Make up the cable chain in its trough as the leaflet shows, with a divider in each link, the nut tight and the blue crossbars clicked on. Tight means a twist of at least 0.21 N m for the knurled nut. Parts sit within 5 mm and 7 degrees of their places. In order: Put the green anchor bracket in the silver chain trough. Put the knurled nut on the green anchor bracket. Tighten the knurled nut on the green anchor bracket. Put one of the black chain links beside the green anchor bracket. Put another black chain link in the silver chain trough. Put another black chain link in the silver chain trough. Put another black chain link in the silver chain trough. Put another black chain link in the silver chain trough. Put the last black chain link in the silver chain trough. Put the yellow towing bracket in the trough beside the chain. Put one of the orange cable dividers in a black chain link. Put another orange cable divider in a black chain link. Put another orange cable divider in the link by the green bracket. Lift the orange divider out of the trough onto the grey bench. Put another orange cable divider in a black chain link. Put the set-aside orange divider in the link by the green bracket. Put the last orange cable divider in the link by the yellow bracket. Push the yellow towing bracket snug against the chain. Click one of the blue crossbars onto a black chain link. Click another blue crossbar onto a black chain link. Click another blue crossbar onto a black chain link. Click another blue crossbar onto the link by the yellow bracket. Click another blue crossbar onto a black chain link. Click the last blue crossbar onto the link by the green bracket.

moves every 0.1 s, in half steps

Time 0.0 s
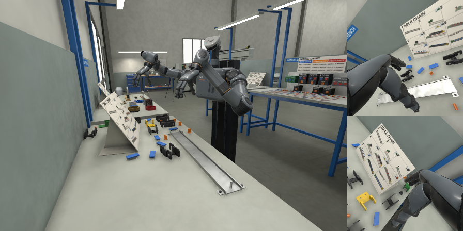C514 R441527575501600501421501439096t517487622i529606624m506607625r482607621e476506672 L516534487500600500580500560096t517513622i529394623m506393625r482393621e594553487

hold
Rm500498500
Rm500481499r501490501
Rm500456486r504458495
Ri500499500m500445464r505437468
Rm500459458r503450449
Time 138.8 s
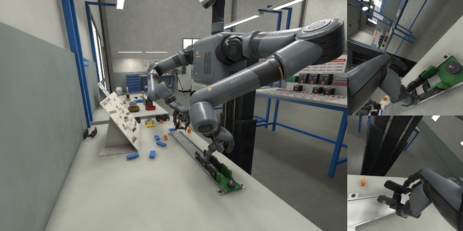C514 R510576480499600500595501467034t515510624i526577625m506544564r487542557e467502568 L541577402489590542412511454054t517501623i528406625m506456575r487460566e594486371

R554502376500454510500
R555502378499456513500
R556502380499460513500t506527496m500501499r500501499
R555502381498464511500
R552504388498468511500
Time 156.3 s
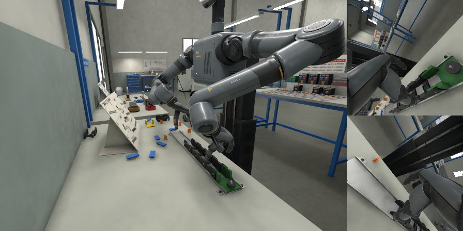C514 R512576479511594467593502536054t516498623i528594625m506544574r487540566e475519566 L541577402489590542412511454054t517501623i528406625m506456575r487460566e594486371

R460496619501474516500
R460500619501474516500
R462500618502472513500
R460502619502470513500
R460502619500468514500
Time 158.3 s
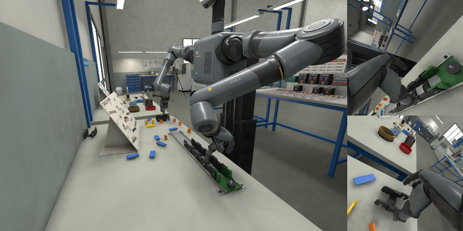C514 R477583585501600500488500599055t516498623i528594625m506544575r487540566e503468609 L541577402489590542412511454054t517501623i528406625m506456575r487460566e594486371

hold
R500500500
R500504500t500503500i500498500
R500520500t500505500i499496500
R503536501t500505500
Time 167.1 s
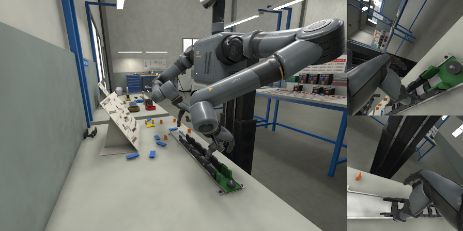C514 R515573475497600500600503493054t516498624i528594625m506543573r487541565e474523555 L541577402489590542412511454054t517501623i528406625m506456575r487460566e594486371

R439468513510496493500
R463486503t500501500
R484494498502498499500
hold
R501500502
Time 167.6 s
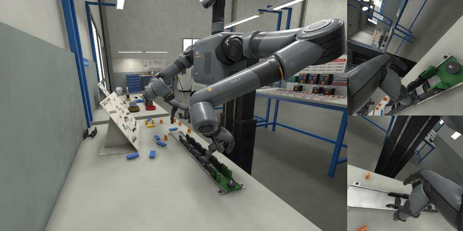C514 R508570476500600503600501495053t516499624i528594625m506544574r487540566e472519556 L541577402489590542412511454054t517501623i528406625m506456575r487460566e594486371

hold
hold
hold
B500500503
B500500511
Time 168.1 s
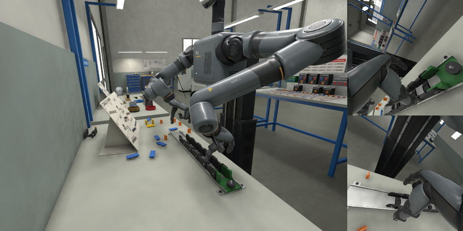C514 R508570476499600503600501496053t516499624i528594625m506544574r487540566e472519555 L541577402489590542412511454054t517501623i528406625m506456575r487460566e594486371

B500500523
L502500499 B500500536
B500500547
B500500556
L503500501 B500500563
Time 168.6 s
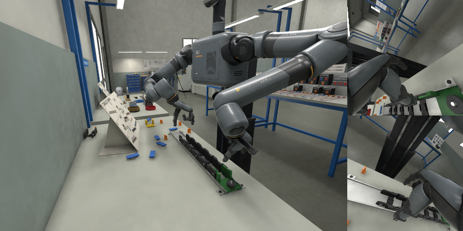C514 R512570466499600503599501512053t516499624i528594625m506544574r487540566e465519541 L558577398483590540421511440054t517501623i528406625m506456575r487460566e612486376

R502500499500498500500 L503500501 B500500568
B500500573
B500500577
B500500577
B500500576
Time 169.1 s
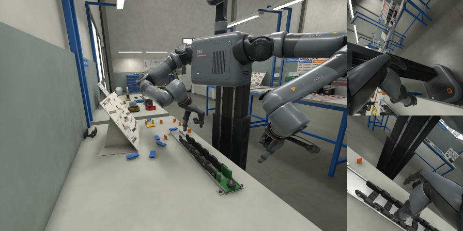C514 R524570451498600503591501541053t516499624i528594625m506544574r487540566e457519510 L586577399472590533441511420054t517501623i528406625m506456575r487460566e645485392

B500500572
B500500567
B500500560
B500500552
R498500501 B500500542
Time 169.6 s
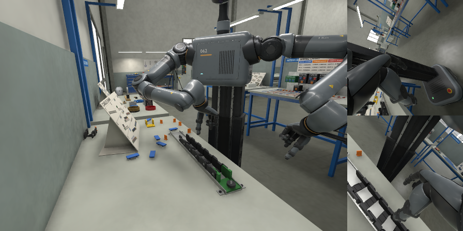C514 R536570442497600502579501561053t516499624i528594625m506544574r487540566e458519482 L609577406465590526461511408054t517501623i528406625m506456575r487460566e668485414

B500500530
B500500518
L497498499 B500500507
R496500501500502500500
L497500499
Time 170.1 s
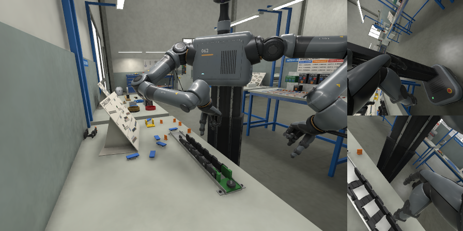C514 R538570440497600502577501564053t516499624i528594625m506544574r487540566e459519475 L613577408464590524466511407054t517501623i528406625m506456575r487460566e673485421

hold
hold
hold
R491494501497500499500t500505500i499496500
R476486504495500496500t500510500i499490500
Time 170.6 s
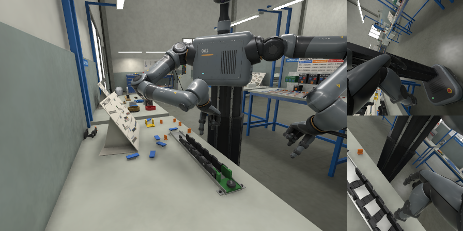C514 R537569440498600501577501564049t517502624i528591625m506544574r487540566e458519476 L613577408464590524465511407054t517501623i528406625m506456575r487460566e673486420

R439480510487498492500t500511500i499489500
R398474516479496487500t500510500i499490500
R377472528475492485500t500510500i499489500
R374470535477490484500t500509500i499489500
R376468538479490487500t500508500i499495500
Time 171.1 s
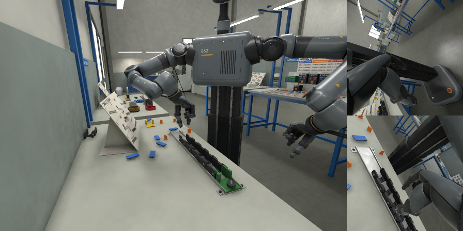C514 R508561447511598481574504567025t517517624i526574625m506544574r487540566e443506503 L613577408464590524465511407054t517501623i528406625m506456575r487460566e673486420

R381466542482488488500t500507500i499494500
R383462545485484488500t500502499i499491498
R384460550486482490500i499497500
R386458553490480492500t501502499i500497499
R388456556493478493500t501512498i499491498m500500498r500500498
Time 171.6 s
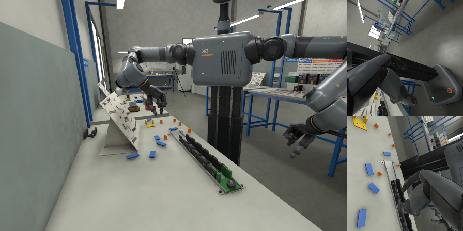C514 R477550460524592470563508577016t517522623i525567624m506544574r487540566e442478531 L613577408464590524465511407054t517501623i528406625m506456575r487460566e673486420

R391454557493474493500t500500501i500502500m500500501r500500501
R392452559494472495500t500501500i500499500m500500501r500500501
R393452560496470498500t500496501i501506501
R396452561497468499500
R396452564498464501500
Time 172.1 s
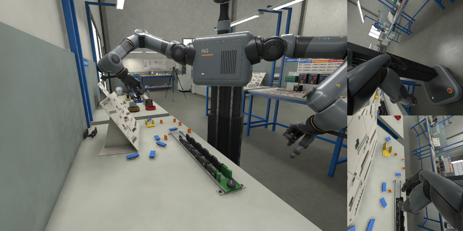C514 R448536476536590474539512591015t517524623i525568624m506544575r487540567e450454537 L613577408464590524466511407054t517501623i528406625m506456575r487460566e673486420

R395452566498460504500
R396454568497456507500
R398458567498452508500
R396462568498446511500
R393468567495442513500
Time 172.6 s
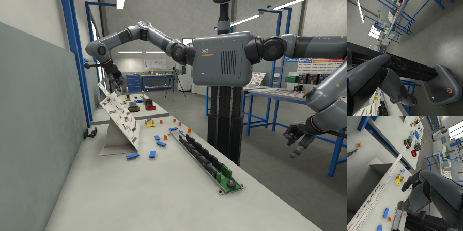C514 R420524496538592487493517598016t517524623i525569625m506544575r487540567e457443537 L613577408464590524465511407054t517501623i528406625m506456575r487460566e673486420

R392478566493436514500e523476509
R392492566490430517500e523480513
R390512562484426516500
R390532558481422515500
R400560548482424512500
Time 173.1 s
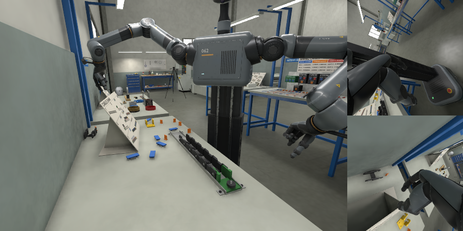C514 R390526513531595499430523567016t517524623i525569625m506544575r487540567e462439540 L613577408464590524465511407054t517501623i528406625m506456575r487460566e673486420

R412584538481430511500
R428604525483440507500
R442618518486452505500
R458626509488464503500
R469630504489474502500
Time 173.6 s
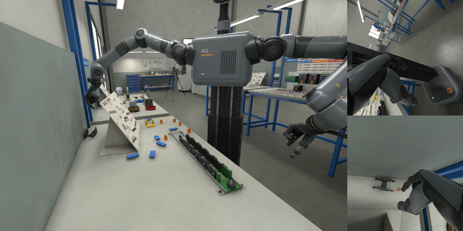C514 R373555519528596500407527525016t517524623i525569625m506544575r487540567e453453541 L613577408464590524465511407054t517501623i528406625m506456575r487460566e673486420

R482630502492484503500
R491624501497490502500
R496598501
R500566500499498503500
R502534499
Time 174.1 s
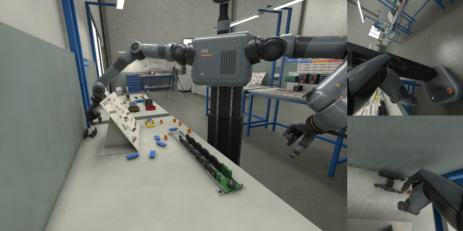C514 R370580520527596500405527517016t517524623i525569625m506544575r487540567e446471537 L613577408464590524466511407054t517501623i528406625m506456575r487460566e673486420

R502510499498500501500
hold
hold
R500502500t500503500i500499500
R497506499499498503500t500505500i500497500
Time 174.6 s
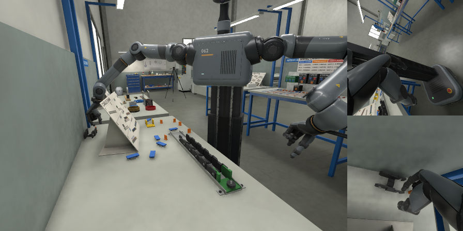C514 R370581520526596500405526517014t517525623i525568625m506544575r487540567e446472537 L613577408464590524465511407054t517501623i528406625m506456575r487460566e673486420

R496508498499496506500i500497500
R496508498499496506500i500496500
R496510498499496506500t500503500
R496510498499498506500t500511497i499490497m500500498r500500498
R494508499t500502500i500499500m500501500r500500499
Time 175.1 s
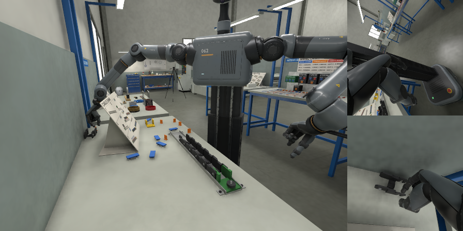C514 R369583519522598500403521514001t517534622i525559623m506544574r487540566e445473537 L613577408464590524465511407054t517501623i528406625m506456575r487460566e673486420

R493508497t500508498i499492498m500500498r500500498
R493508497t499494502i500504502m500500501r500500501
R493508497
R494510499t500494501
R494510499i500502500
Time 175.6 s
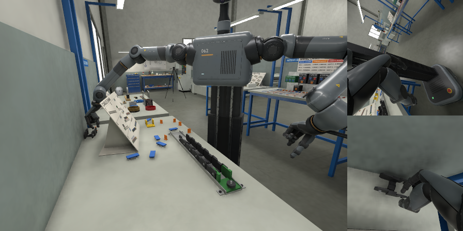C514 R367586519522598500403522514007t517530624i525563625m506544575r487540566e445477536 L613577408464590524465511407054t517501623i528406625m506456575r487460566e673486420

R494508499i500501500
R496510498
R499510498
R500510500
R500510500
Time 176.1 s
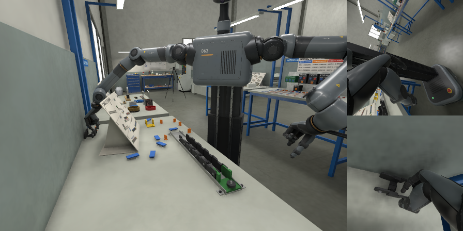C514 R366588519522598500403521514008t517529623i525564625m506544575r487540567e444480535 L613577408464590524465511407054t517501623i528406625m506456575r487460566e673486420

R500512500
R501512502
R501510502
R500504500
hold
hold
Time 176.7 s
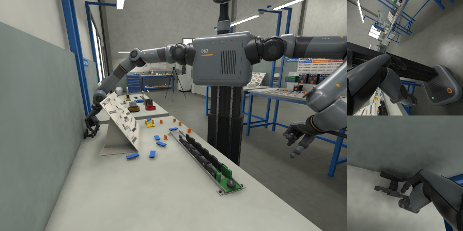C514 R366591519521598500403521514008t517529623i525564625m506544575r487540567e444482535 L613577408464590524465511407054t517501623i528406625m506456575r487460566e673486420

R498498501500498500500t500501500i500498500
Rt500504500i500495500
hold
Rt500504500i500495500
Rt500504500i500495500
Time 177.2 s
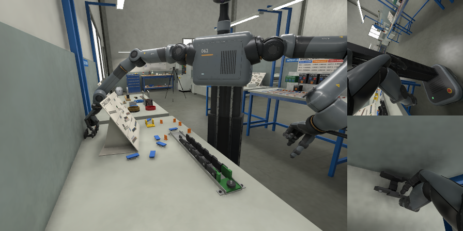C514 R366590519521598500403521513001t517533623i525559625m506544575r487540567e444482535 L613577408464590524465511407054t517501623i528406625m506456575r487460566e673486420

Ri500495500
Rt500504500i500494500
Rt500504500i500495499
Rt500501500i500497499
Rt501509497i499490496m500500499r500500499
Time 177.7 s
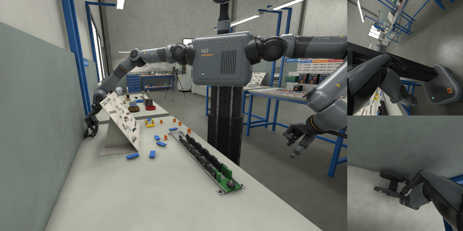C514 R366590519521598500403521513000t517536624i524554625m506544575r487540567e444482535 L613577408464590524465511407054t517501623i528406625m506456575r487460566e673486420

Rt502517493i498482491m500500497r500500497
Rt503523490i498477488
Rm500500497r500500497
Rm500500497r500500497
R500500500t507521492m500500497r500500497
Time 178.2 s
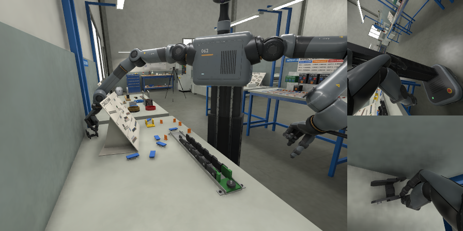C514 R366590519521598500403521513000t514539622i524551624m506544571r487540563e444482535 L613577408464590524465511407054t517501623i528406625m506456575r487460566e673486420

Ri498479489m500500497r500500497
R501494502
R506486501m500500497r500501497
R509476503
R515466504m500500497r500501498
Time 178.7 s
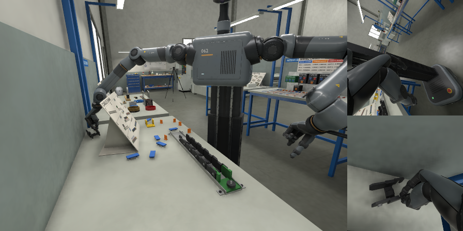C514 R367588519521598500403521513000t514540622i524551624m506544566r487541558e445478536 L613577408464590524465511407054t517501623i528406625m506456575r487460566e673486420

R516460506
R515460504
R508474502t508519492i498477488m500501499r500501499
hold
hold
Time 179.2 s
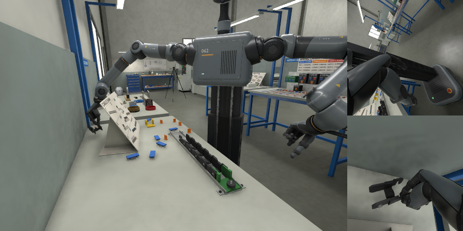C514 R370580520521598500403521513000t514540622i524551625m506545564r486543556e446470538 L613577408464590524465511407054t517501623i528406625m506456575r487460566e673486420

hold
R498490504500502500500t508518492i498479489
R495476513502506499500t509516494i499481491
R483454543503520501500t509514494i499482491
R474438573503534505500t508513495i499483492
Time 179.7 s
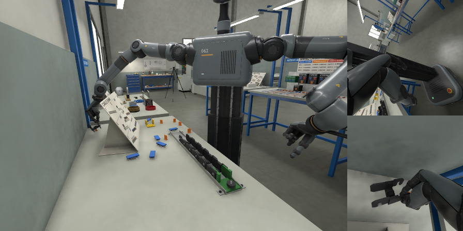C514 R368575524521598499404521520000t515540622i524552625m506545564r486543556e447467539 L613577408464590524466511407054t517501623i528406625m506456575r487460566e673486420

R476432593506540508500
R486436601507544510500t506513496i498484493
R506442605508542512500
R525448604507538514500t506512496
R550458599507532517500e536436510
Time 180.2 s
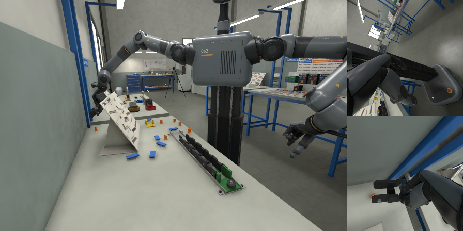C514 R367558552510600498418509556000t516539623i524552625m506545564r486543556e453454541 L613577408464590524465511407054t517501623i528406625m506456575r487460566e673486420

R573474590505522518500i499484493
R590496576501510516500
R599512564499502513500
R575518539497498509500
R542516520496496505500
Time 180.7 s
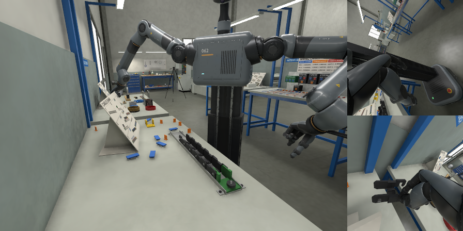C514 R389556571495600499423497564000t516539623i524552625m506545564r486543556e460440539 L613577408464590524465511407054t517501623i528406625m506456575r487460566e673486420

R528516510496496501500e489502476
R528516510497496499500e481504465
R532516512496496501500e480508467
R546530517491492501500e481520486
R567556527487482502500
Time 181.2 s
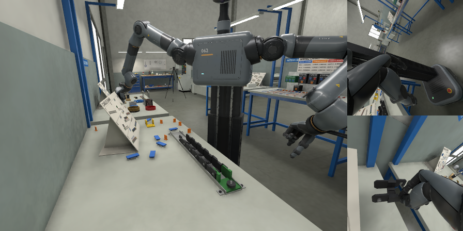C514 R398562574494600494419499559000t516539623i524552625m506545564r486543556e455442532 L613577408464590524466511407054t517501623i528406625m506456575r487460566e673486420

R572578531481478501500
R553590529483482500500
R532586519487488499500
R514564507494494499500
R503536498
